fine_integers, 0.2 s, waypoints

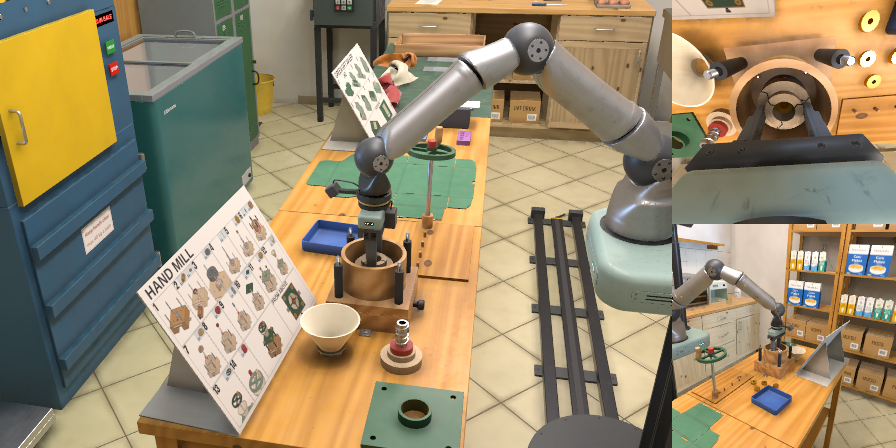R 594 238 126, 0 0 -100, -1 -100 0, 53. Base. Camera 382 1473 851, 20 -87 -46, -98 -22 -2
59416,23762,12626,-31412,80,77,5343,0,0,0

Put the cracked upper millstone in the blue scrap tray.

59447,23778,15384,-31399,85,37,4343,0,-4,0
